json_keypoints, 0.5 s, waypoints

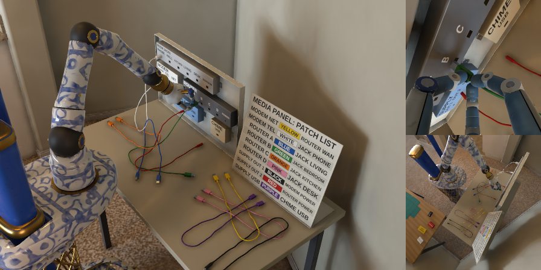R 640 -23 979, 63 -20 -76, -73 18 -65, 6, tips 0 -19 147, 7 1 142, -7 2 142. Base. Camera -570 -1078 2030, 62 50 -60, 63 -78 0
{"arm": {"points": [565.4, 0.8, 1069.3, 649.9, -25.2, 987.1, 631.0, -20.5, 970.3], "thumb": [0.0, -18.9, 147.1], "index": [6.5, 0.9, 142.0], "middle": [-6.8, 1.8, 141.7]}, "base": [0.0, 0.0, 0.000]}

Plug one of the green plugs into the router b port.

{"arm": {"points": [567.1, -0.5, 1056.5, 650.7, -25.0, 973.1, 634.1, -20.8, 958.4], "thumb": [0.0, -19.8, 145.7], "index": [-4.4, -1.5, 136.0], "middle": [4.1, -0.3, 135.5]}, "base": [0.2, 0.0, -0.001]}
